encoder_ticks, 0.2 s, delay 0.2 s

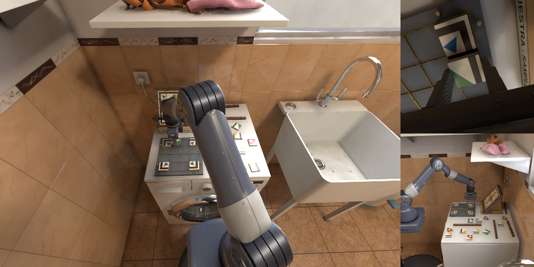R joints -22 57 65 0 58 -63, 579 213 43, 0 0 -100, 100 -8 0, 44. Torso joints 538. Base. Camera 20 146 711, 66 -7 -75, -11 -99 0
1795,2695,2783,2050,2714,1329,44,538,0,0,2048

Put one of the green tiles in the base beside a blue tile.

1794,2706,2783,2050,2701,1327,39,538,0,0,2048
